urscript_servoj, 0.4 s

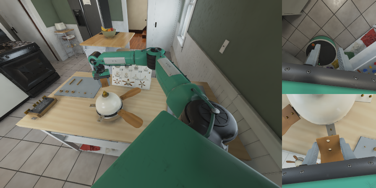R joints 91 39 -95 75 -88 86 -115, 704 -286 203, -1 0 -100, 49 87 -1, 51. L joints 95 121 -80 131 97 -102 -99, 246 556 298, 0 1 -100, 94 -35 0, 42. Torso joints 741. Base. Head -47 45. Camera 110 -58 674, 48 -52 -71, -73 -68 0
servoj([1.5797, 0.6848, -1.6606, 1.3133, -1.5373, 1.4969, -2.0067]) # right
rq_move(137) # right
servoj([1.6561, 2.1040, -1.4023, 2.2902, 1.6920, -1.7796, -1.7325]) # left
rq_move(158) # left
set_torso([0.741])
set_base([0.000, 0.000, 0.0000])
set_head([-0.8209, 0.7859])

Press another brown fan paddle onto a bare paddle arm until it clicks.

servoj([1.4889, 0.6443, -1.6776, 1.2464, -1.5857, 1.3986, -2.0685]) # right
rq_move(160) # right
servoj([1.6565, 2.1056, -1.4030, 2.2899, 1.6923, -1.7790, -1.7343]) # left
set_base([0.000, 0.000, 0.0003])
